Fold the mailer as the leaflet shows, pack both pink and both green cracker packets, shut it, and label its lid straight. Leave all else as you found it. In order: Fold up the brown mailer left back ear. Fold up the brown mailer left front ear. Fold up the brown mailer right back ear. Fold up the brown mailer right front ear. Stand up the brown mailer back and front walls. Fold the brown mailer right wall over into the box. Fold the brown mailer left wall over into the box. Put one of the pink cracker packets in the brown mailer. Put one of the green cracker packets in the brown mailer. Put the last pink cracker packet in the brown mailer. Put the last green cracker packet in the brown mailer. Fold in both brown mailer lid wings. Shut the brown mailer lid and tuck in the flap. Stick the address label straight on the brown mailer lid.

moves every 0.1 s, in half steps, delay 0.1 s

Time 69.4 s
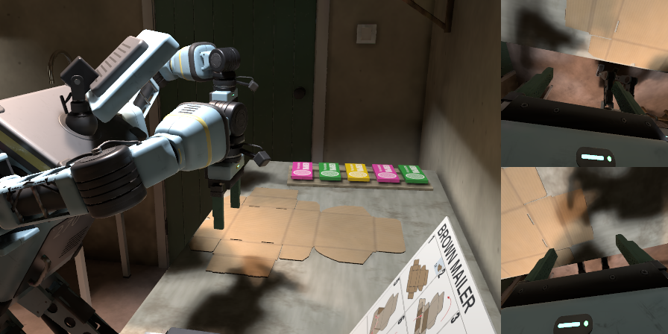C517 R488607501500600501476501403110e444565438 L482589619500600499476499403110e420549665

hold
R500496500 L500496500
R500486500e502502500 L500488500e500492502
R500474500e504498503 L498476500e500480502
R500466500e502486502 L500466500e500470502
R500458500e499478504 L500456500e498462500
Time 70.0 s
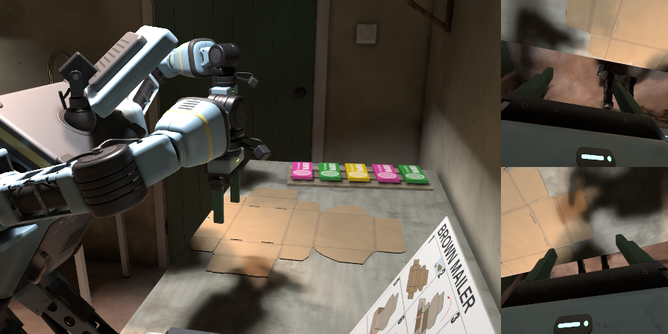C517 R488602501500600501476501403110e444564439 L482584619500600499476499403110e420545665

R500450500500500498500e499472506 L500450502500500498500e496456497
R500448500e499468506 L500450502e494454497
R498456500e497468506 L498456500e496458497
R500464500e497470506 L498464500e498462500
R500462500e497466506 L500462500e498460500
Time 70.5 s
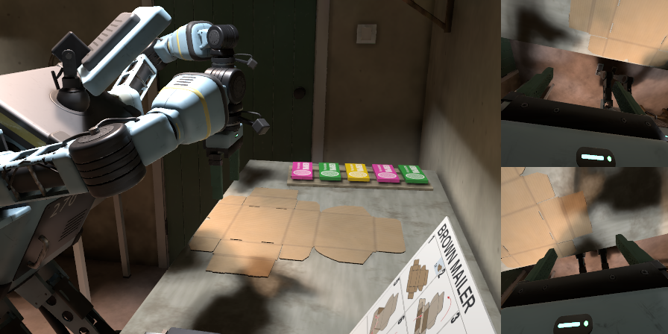C517 R488589501501600501476501403110e444555440 L481571619501600499476500403110e419533664

R500456500e495462505 L500458500e498456498
R500460500498500500500e495464505 L500458500e496456499
R500460500e495462505 L500460500e496456499
R500458502e493460505 L500458500e496454499
R500456500e491458505 L498456500e494452499
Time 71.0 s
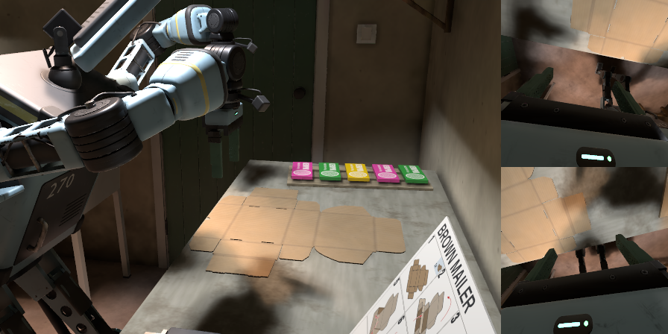C517 R488577502501600500476501403110e442544442 L481559619501600499476499403110e418520664

R498458500e491460505 L498458500e492452499
R498462500500500498500e491462505 L500462500e494454499
R500462500e489460504 L500462500498500498500e494454499
R500462500e489460508 L500462500e492452499
R500464500e488460510 L500462502500500500500e494450497
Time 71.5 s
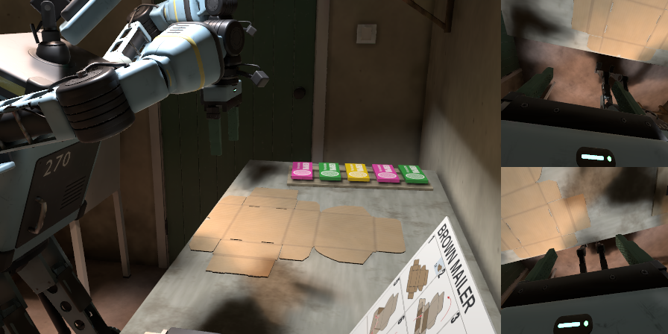C517 R487566502502600500476501403110e440533443 L481548619502600499476499403110e417507663

R500464500e486460512 L500462502e497448495
R500470500500500502500e484464514 L502470500e499448496
R502484500e484470514 L504482499500500502500e501452494
R504498501502500502500e491486509 L504494499502500502500e505472495
R502508498e499504504 L502504500502500502500
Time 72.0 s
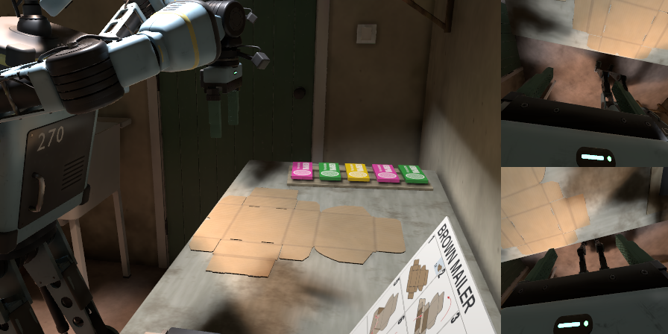C517 R488559502501600501476501403110e436525447 L481541619500600499476499403110e416494662

R500506498500500502500 L502504500
hold
hold
hold
B500501500
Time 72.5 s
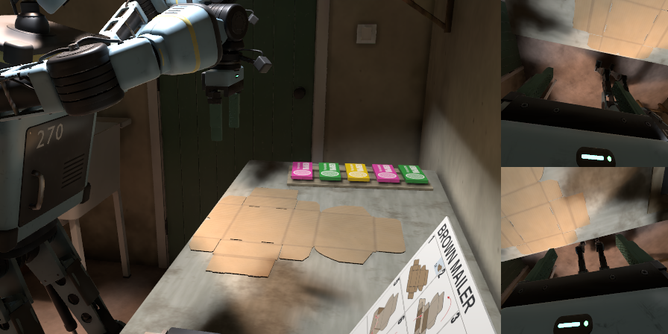C517 R488560501500600501476501403110e436526447 L482542619500600499476499403110e417495662

B500504500
B501509501
B501515502
B501520502
B502524503
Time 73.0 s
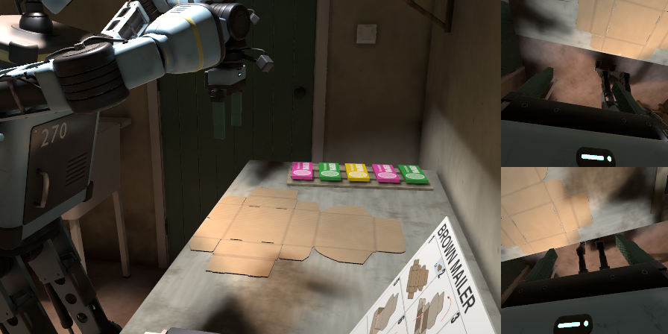C517 R490560508500600501476501403110e438526453 L483542625500600500476500403110e418495668

B502527503
B502531503
B502533504
B502534504
B502536504
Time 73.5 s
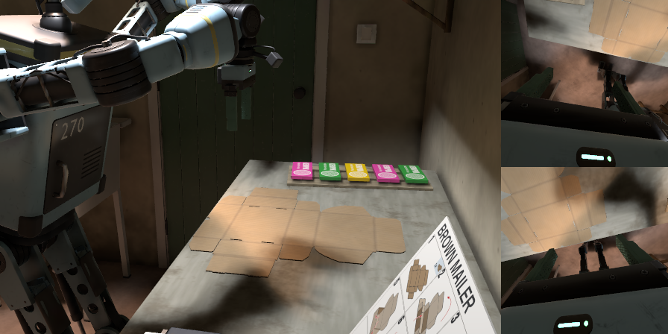C517 R495560526500600501478501403110e445526470 L487542643500600499477499403110e422495685

B503536504
B503535504
B502534504
B502531503
B502528503
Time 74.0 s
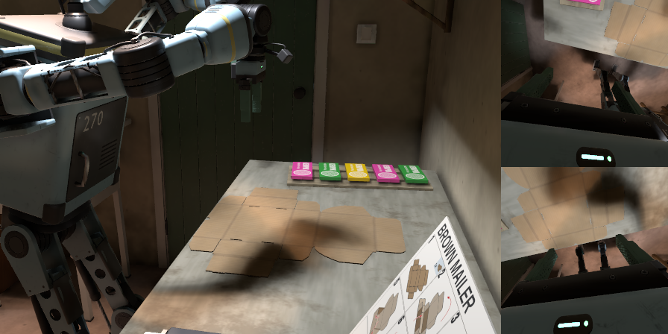C517 R502560546500600501479501402110e452526490 L492542663500600499479499402110e425495704

B502525503
B501521503
B501516502
B501512501
B500507500
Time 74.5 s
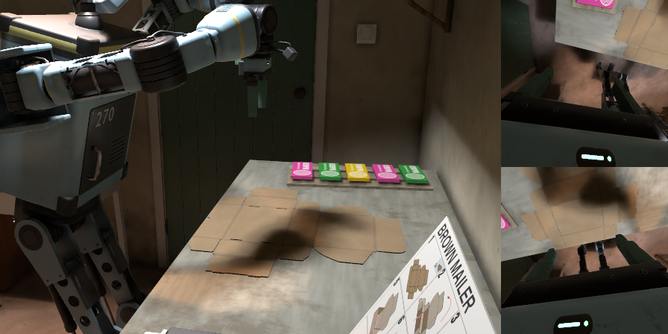C517 R505560558500600501480501402110e455526501 L494542675500600499480499402110e427495715

hold
hold
R497512493512512512478e496502487 L506508491487492492460
R495522493526526524500e494514475 L513516484475486482460
R493526493531536531500 L515522482469484479460
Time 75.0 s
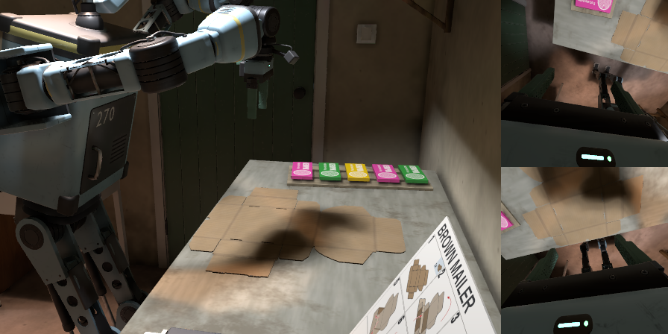C517 R504563557492599511470508405092e455527499 L495544673507599490485491402092e426500719

R493524493529538533500 L515520482469484479460
R493526491529542537500 L517522480469486481460
R491526491530548539500 L518522478468488483460
R493526491530552543500 L518522478470490485460
R495524491527552545500 L518522477472494487466
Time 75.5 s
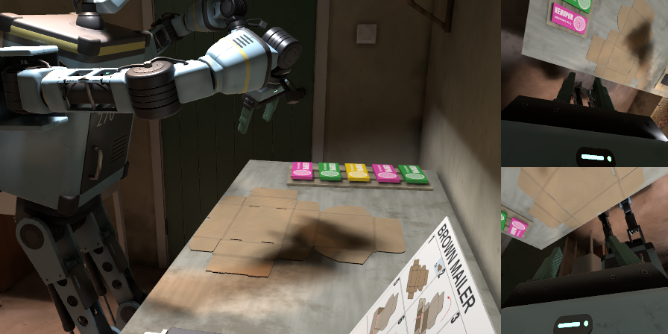C517 R502570555471583547429514431088e453540491 L500550669526589463494463407020e424524729

R495522493525554547500 L520524475475496490500
R497522493525558548500 L520526475481498495500
R499522492524560550500 L520528475484500497500e524566490
R499518492522562550500 L518526475490502500500e515526492
R501518492520560550500 L518526475497504504500e526518490
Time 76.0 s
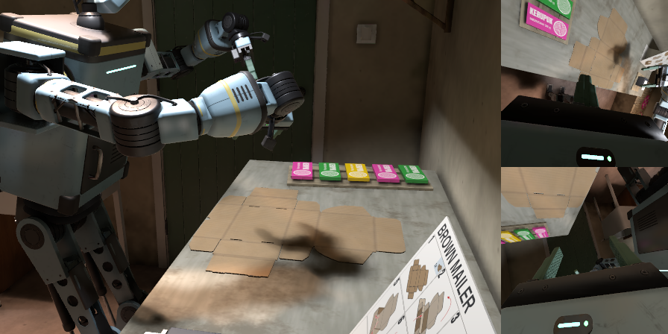C517 R502575553476554581403485481088e444555479 L505557662530580448494448415000e432549728

R503518494521556548500 L520526477503504505500e539526482
R505520495521558548500 L522530475507506509500
R507516495523560548500 L522528473512508512500
R507522495524560550500 L523532469520508515500
R509518495524560550500 L523532469524510516500
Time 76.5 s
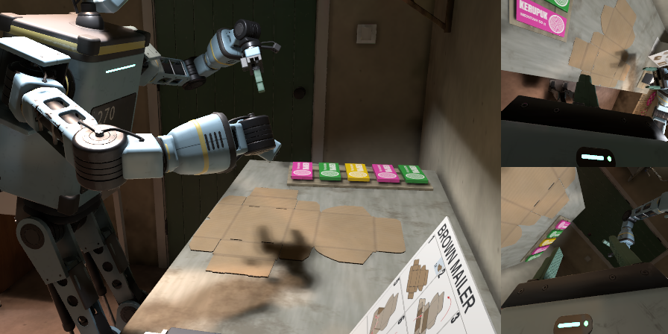C517 R503581551507529595423441524088e429566466 L510565655518587455493455411000e449559718

R511516496525558548500 L523532469527512519500e578502444
R511518496525558548500 L523534469531512523500e574484443
R511520496525558548500 L525534470533510523500e570474442
R511518494527558549500 L525534470535512524500e565468437
R509524495528558551500 L525540468534512526500e561468433
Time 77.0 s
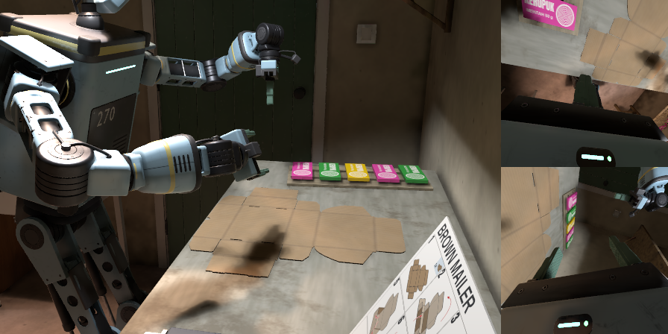C517 R506586550548519586478408533088e417567458 L517576646494598481489481403000e468555701

R511516496530556551500 L526536466532510525500e556466428
R509524495530554551500 L525542468530510525500e550468427
R509524495528556553500e532438505 L525540468527510521500e544464426
R509528495530556555500e536452514 L526540466523510518500e539470423
R507532493528554555500e537466520 L526540466520508513500e533480420
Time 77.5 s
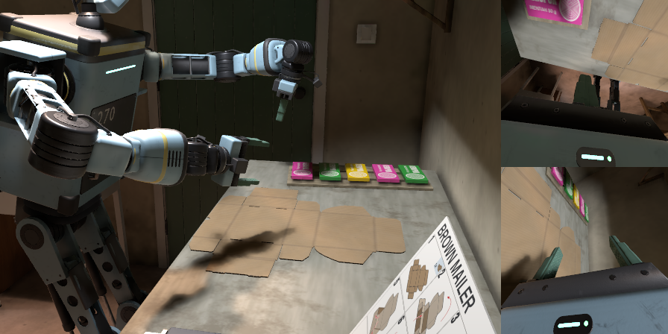C517 R508593548576528559536407499088e422553457 L524587636472596510481504402000e481546680

R503534494527556557500 L526542466518506511500e526486423
R503534494527558557500 L526540464513506506500e522486425
R501536496525558557500 L526542464508506501500e515488433
R499534496525558557500 L526540466507504497500e512490439
R496538497525560559500 L526542466503504494500e508500449
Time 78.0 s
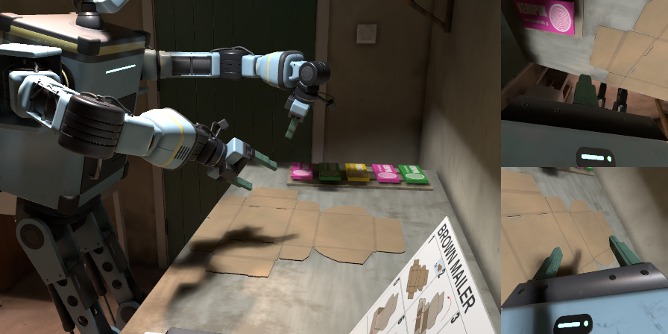C517 R508602547576559527563442448088e433548465 L531599626468592522475515404000e486542659

R496538497523560556500 L526542466498502489500e504512460
R494536497521560556500 L526540466494502485500e502516474
R490536498520562554500 L524540465495502483500
R488538498516562553500 L521542467493500483500
R490532498514562553500 L524536465489500480500
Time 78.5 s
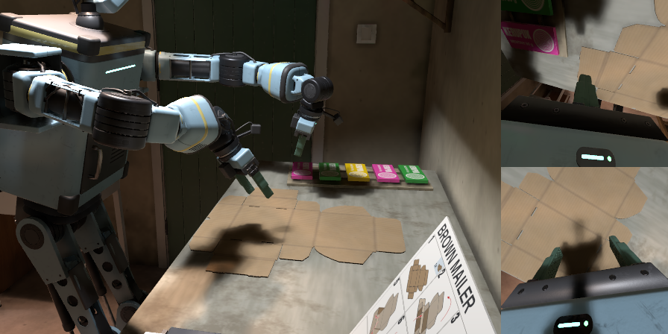C517 R506613546546588506538486408088e444549476 L537610617480596519476514404000e487546652

R490530500512562551500 L521536467489500480500
R488530502509560546500e525512545 L519536469489500480500
R488526502505556543500 L519534471487500480500
R488524502504552541500 L519532473487500480500
R491516503502534527500 L513520484492500487500
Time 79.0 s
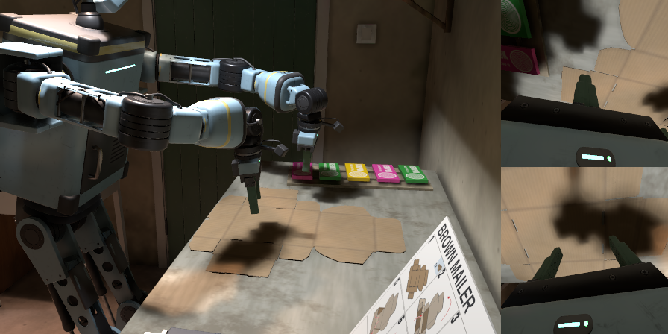C517 R503620547505600500484500401088e450553488 L542620608499600508479508403000e486551654

R498506502502514511500
L500500498
R500500498
L500502500
R500520498498498500500 L500526502500498500500
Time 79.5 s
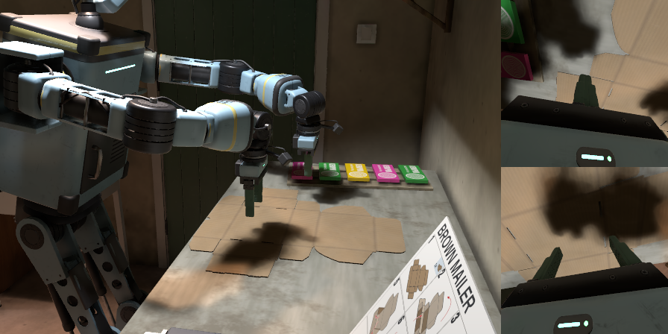C517 R502621547500600501478501402088e451554490 L543621607501600507479507403000e486552654

R502546498498496500500 L500556500
R502562498500496500500 L500572498500496500500
R502560498500496500500 L502570498
R500548498e499518506 L500554500
R498534500 L498534500
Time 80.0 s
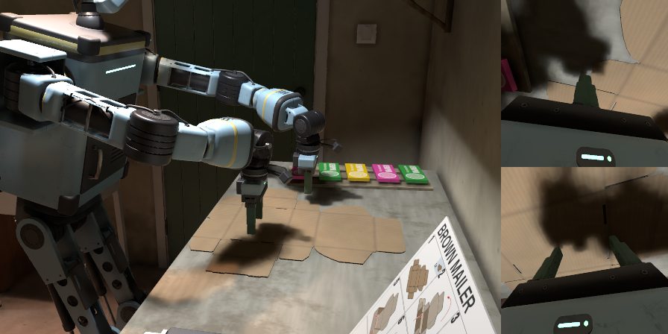C517 R503635546500600500481500402088e451561492 L543637608501600507481507402000e485561650

R500526500 L500522500
R500526500 L500520500
R500520500 L500516500
hold
hold
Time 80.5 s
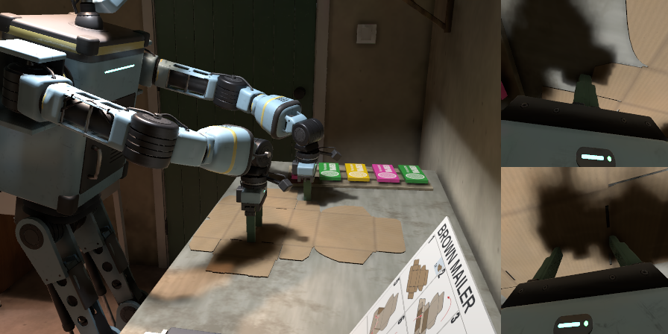C517 R503638546500600500481500402088e451563493 L543641608502600507481507402000e484563648

R500522500 L501506494
R500526500 L500504488
L499504482
L498502477498500500500
L499496480496500501500
L499490482492500501500
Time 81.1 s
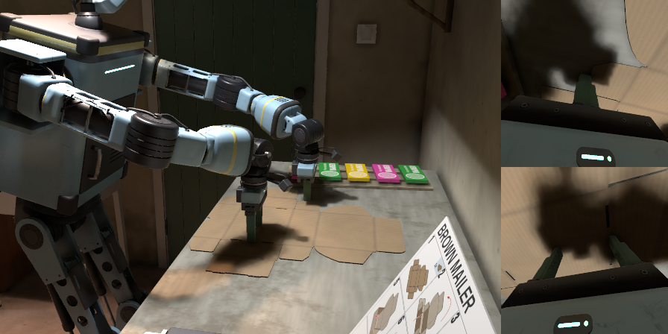C517 R503638546500600499481499402088e451563493 L542641607502600508482508402000e484563647

L499486484488502502500
L499484482483502503500
L497484479477502504500
L496482477471502505500
L496484477467502507500
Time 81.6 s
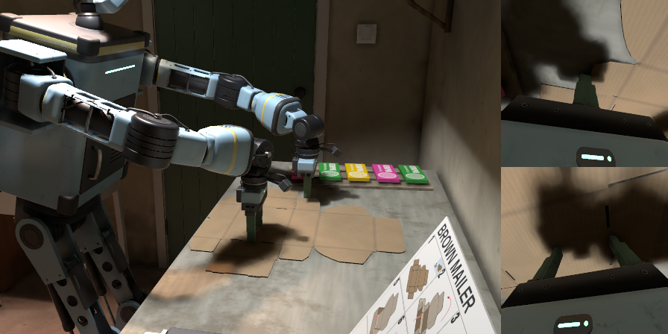C517 R503638546500600500481499402088e451563493 L542637606500600496482496402000e484563654

L494486475462502508500
L493486470460502510500e493510533
L493488468460504510500e492512527
L492492464462504508500e491518517
L490496462468502507500
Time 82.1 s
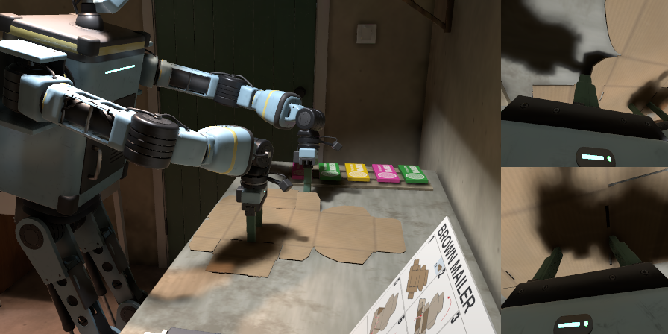C517 R503638546500600499481499402088e451563493 L542632604494593464483464408000e483565663

L490498458481502505500
L500494474494500501500
L500494476504500499500
L500496476511500498500
L497492467512500498500
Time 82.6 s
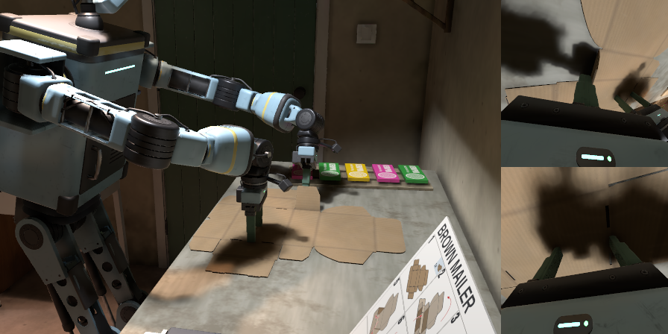C517 R503638546500600499481499402088e451563493 L540631596492590457484456412000e483566660

L495486457514500498500
L496492451517500497500
L496504449517500497500
L497520453517500497500
L497530457517500497500
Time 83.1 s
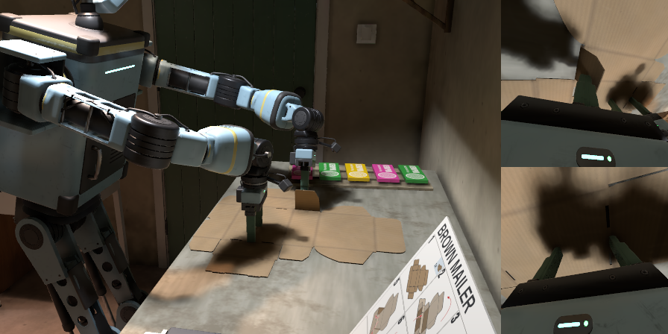C517 R503638546500600499481499402088e451563493 L538630584494595470482470406000e484563647

L499534467
L501530478
L502526488500500500500
L501522492
L503516496
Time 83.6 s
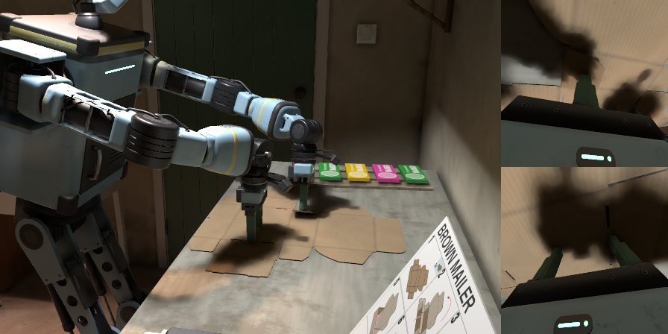C517 R503638546500600499481499402088e451563493 L537637577496597476482476405000e482566637

L504504503
L504476513e509482522
L506452523e512468540
L507446530
L505450529
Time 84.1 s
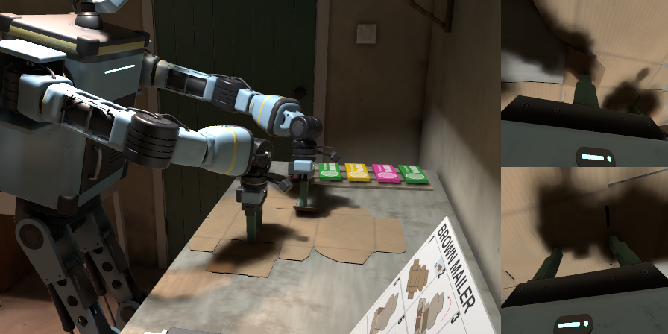C517 R503638546500600500481500402088e451563493 L537631580496597476482476405000e484561644

L505446517
L500450510502500500500
L476468526506500499500
L447488550510500500500
L435498565512498500500e492486588
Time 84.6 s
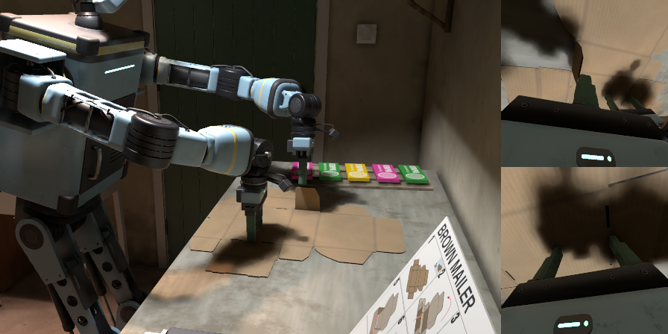C517 R503638546500600500481500402088e451563493 L533618587497598479481479404000e485556658

L435498563514498498500
L434502558514500498500
L433510554512500500500
L429522551512500500500
L428530547514500498500e483500546
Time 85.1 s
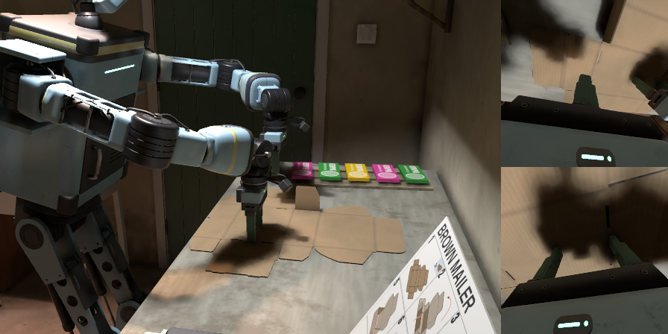C517 R503638546500600500481500402088e451563493 L514618604499600491482492402000e481554678

L429534541514500498500e486502536
L429534539512500500500e485508530
L429536539512500500500e485512528
L435534536512500500500e486510522
L460524522508500501500
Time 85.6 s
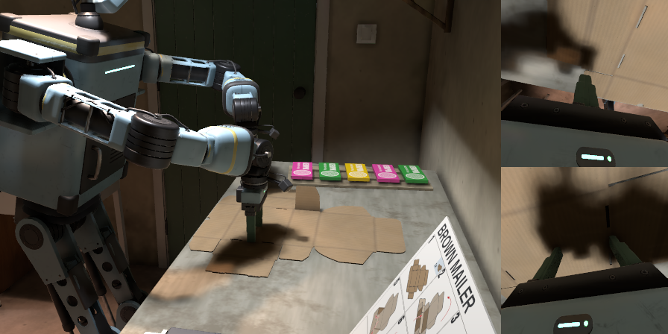C517 R503638546500600499481500402088e451563493 L493627616501600504482504402000e477556686

hold
hold
hold
hold
L502502500500500500500
